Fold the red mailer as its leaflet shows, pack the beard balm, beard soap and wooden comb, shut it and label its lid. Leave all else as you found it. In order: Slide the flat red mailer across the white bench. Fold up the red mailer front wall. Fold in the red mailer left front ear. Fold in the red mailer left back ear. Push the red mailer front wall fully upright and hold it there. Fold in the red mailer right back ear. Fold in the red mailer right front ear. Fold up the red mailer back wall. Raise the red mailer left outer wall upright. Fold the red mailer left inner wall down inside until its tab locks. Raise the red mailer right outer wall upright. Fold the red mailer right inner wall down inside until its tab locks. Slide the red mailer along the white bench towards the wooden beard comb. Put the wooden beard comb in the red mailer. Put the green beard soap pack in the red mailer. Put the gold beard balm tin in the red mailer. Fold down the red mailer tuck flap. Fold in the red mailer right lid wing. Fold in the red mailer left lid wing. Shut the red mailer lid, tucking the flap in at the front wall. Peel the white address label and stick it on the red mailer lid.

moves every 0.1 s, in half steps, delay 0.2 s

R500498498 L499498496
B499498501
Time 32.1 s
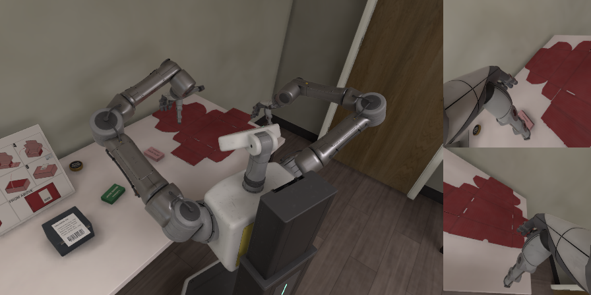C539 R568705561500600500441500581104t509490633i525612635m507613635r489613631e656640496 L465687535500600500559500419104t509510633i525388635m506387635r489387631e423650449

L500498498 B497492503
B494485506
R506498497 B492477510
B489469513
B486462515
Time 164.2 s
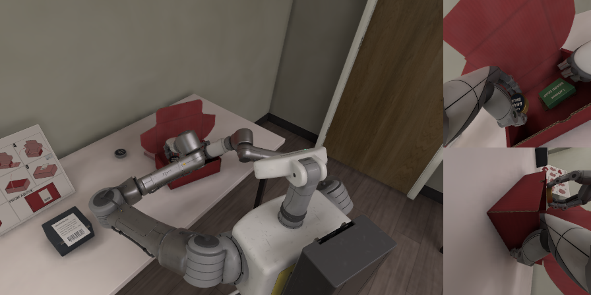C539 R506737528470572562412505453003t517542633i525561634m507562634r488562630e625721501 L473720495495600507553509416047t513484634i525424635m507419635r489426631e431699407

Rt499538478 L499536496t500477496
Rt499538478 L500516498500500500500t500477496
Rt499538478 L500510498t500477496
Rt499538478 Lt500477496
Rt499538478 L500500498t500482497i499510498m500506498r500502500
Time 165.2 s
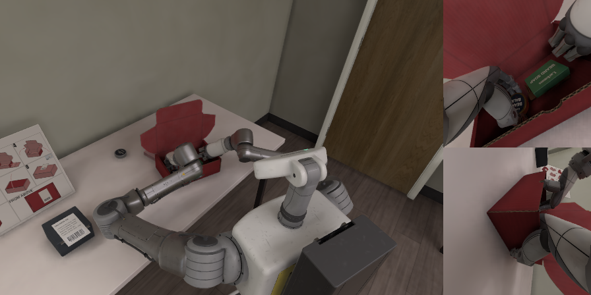C539 R506737528470572562412505453003t517542633i525561634m507562634r488562630e625721501 L473738496499600503554503416049t513486634i526423636m507418635r488426632e432709405

Rt500538478 Lt500502500i500497500m500497500r500496500
Rt500538478 Lt499505500i499491500m500494500r500491500
Rt500538478 Lt499507500i499487500m500491500r500485500
Rt500538478 Lt499504500r500487500
Rt500538478 Lt500501500
Rt500538478 Lt500498500
Rt500538478
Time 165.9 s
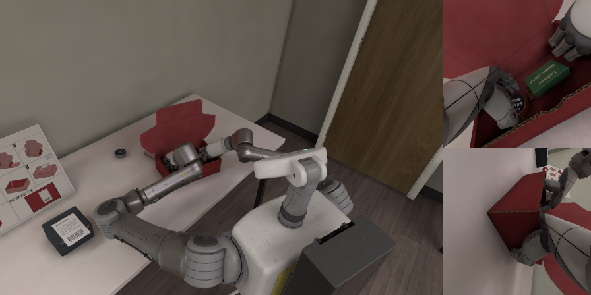C539 R506737528470572562412505453003t517542633i525561634m507562634r488562630e625721501 L473738496499600503554503416068t511493634i525409636m507408635r488410632e432709405

Rt500538478
Rt500538478
Rt500538478
Rt500538478
Rt500538478
Rt500538479
Rt500538479 L500498498
Rt500538479
Rt500538479 L498498498
Rt500538479
Rt500538479 L500498498
Rt500538479i498485494
R500500500496500499500t499521491i499492497m499494497r500497499 L500498502500500498500t499503500i500496500m500496500r500496500
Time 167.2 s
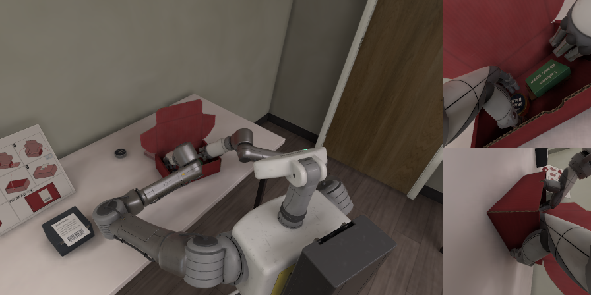C539 R506737528470572562412505453003t517542633i525561634m507562634r488562630e625721501 L473738496499600503554503416067t512491634i525408636m507407635r488407632e432709405

R500502500491500495500t500499500i499500500m500499500r500499500 L498498511500500490500t499507500i500492500m500493500r500492500
R500502500487502492500i499501500m500501500r500501500 L496506513500500488500t499507500m500493500r500492500
R500502502484502490500 L497520507
R500496502483496493500t500501499i500502500m500501500r500502500 L500524500
R500490502483490495500t500500499m500501500r500502500 Li500499500m500495502
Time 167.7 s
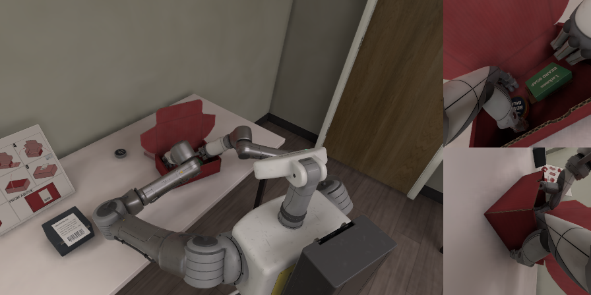C539 R506737528473578557412505453007t517539633i525562634m506563634r488563631e624719503 L472738498504600503554500416080t511498634i525400636m507403635r488399632e432709405

R503462495485490496500t499496500i501505500m500505500r500505500 L502522498
R508422485489498492500t498489501i500510501m500510500r500509500 Lm500494502
R518402471490504487500t498487501i500514501m500512500r501511501 L501522496m500492502
R524400460486508488500t498487501i500514501m500512501r501512501
R530416473481504493500t498488501i500513501m500511501r501512500 Lm500491502
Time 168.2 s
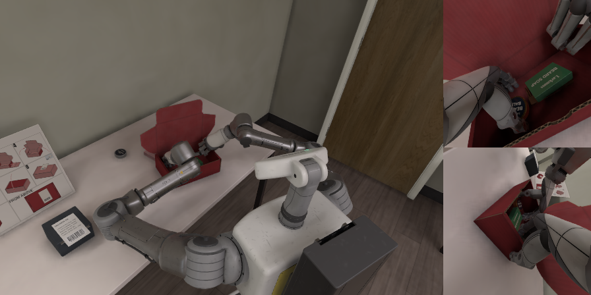C539 R507729526475585546415503448017t516535633i525568634m506569634r488569631e622709507 L472738498504600503554501416081t511499634i525399636m506404634r488399632e432710405

R533436505472496503500t498489500i500512500m500511500r500511500 Lm500490502
R533450529465492508500t498489500i500511500m500511500r500511500 Lm500490502
R530454538463490510500t498489500i500511500m500511500r500511500 Lm500489502
R526452536465492512500t499491500 Lt500501500m500488502
R524454535465494512500i500503500 Lm500487502
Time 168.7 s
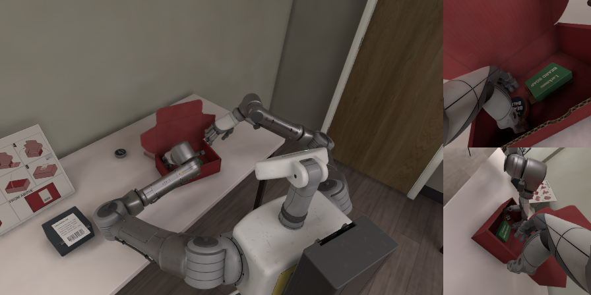C539 R516708524476594523416491447060t513514634i525591635m506589635r489589631e625696509 L472738498503600503554501416081t511498634i525399636m506403634r488399632e432710405

R520456533465494512500i500499500
R515458532465496512500 Lt500502500m500486502
R513458530465498510500 Lm500485502
R510456527465498510500 Lt500502499
R506454523465500512500 Lm500484501
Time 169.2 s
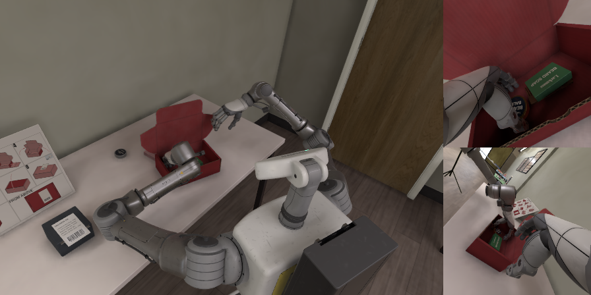C539 R522696532464593491421464450071t511507634i525595636m506595635r489595631e624694510 L472738498503600504554502416081t511498634i525399636m506403635r488399632e432710404

R504454522465502512500 Lt500502499m501483501
R502452522465502512500
R500448522465504512500 Lm501482500
R496450523465506512500 Lm501481500
R490456524465506512500
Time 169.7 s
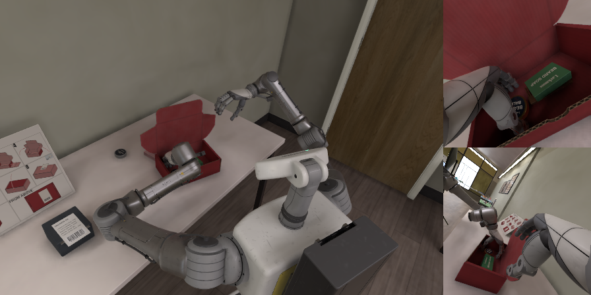C539 R523682537454580462427441466071t511507634i525595636m506595635r489595631e618693511 L472738498503600504554502416082t511499633i525399636m506402635r488399632e432710404

R482466527465508512500 Lt500501501
R477482530465510512500 Lm501490501
R469494535466510514500 Lm501493501
R462498543468512513500 Lt500494501i500502500m500499500
R452508526471510507500e461506498 Lt501484500i500507500m500506500
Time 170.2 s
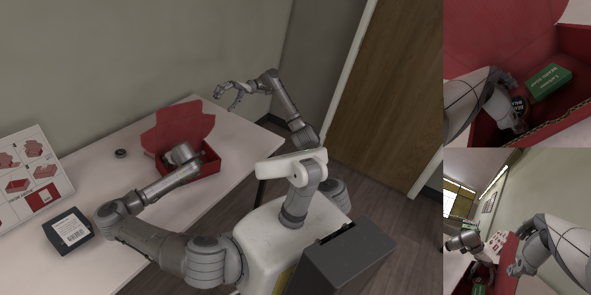C539 R520672543443561444432427490071t511507634i525595636m506595635r489595631e611692512 L472738498503600504554502416088t510499634i525399636m507391635r488399632e432710405

R440522490478504500500e471516497 Lt501472499i499513500m499511500
R431534461485500494500 Lt502465497i499515500m499514501
R423542450491500495500 Lt501473499i500509500
R436534458504500501500 Lt500488500i500500501m500513501
R470514477520500511500 Lt500490498i500505499m500515500r500511500
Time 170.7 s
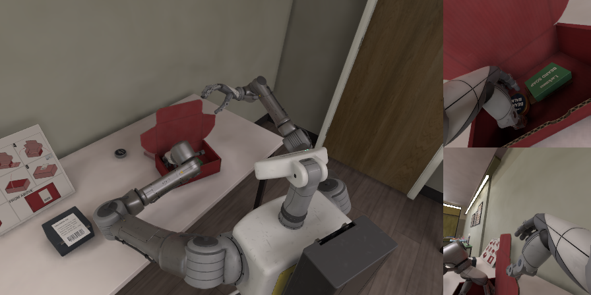C539 R503677543438543434435425512071t511507634i525595636m506595635r489595631e602697511 L472738498504600503554500416064t513484634i524413636m507393634r488399632e432710405

R496498490529502518500 Lt500494499i500504499m500513500r500514500
R506496489531502517500 Lt500496499i500502499r500512500
R510498486531504517500 Lt500497500m500506501r500506500
R510500486531506517500e520518497 Lt500499500i501500500
R508502487531506517500e521518494 Li500499500
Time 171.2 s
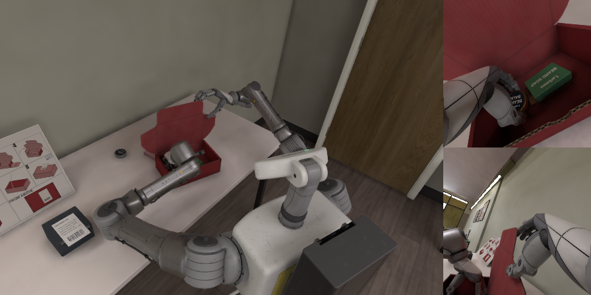C539 R498680538432548445444417497072t511507634i525595636m506595635r489595631e599703509 L472738498504600503554500416056t513481633i524415635m507402634r488412632e432710405

R508502487531506517500 Lt500500501
R508504487531508517500i501498500 Lm500504501
R508506487533508515500 Lt497515501i500487500m500498501r500485500
R508508489535508515500
R507510491535508515500i502496500 Lt497516500
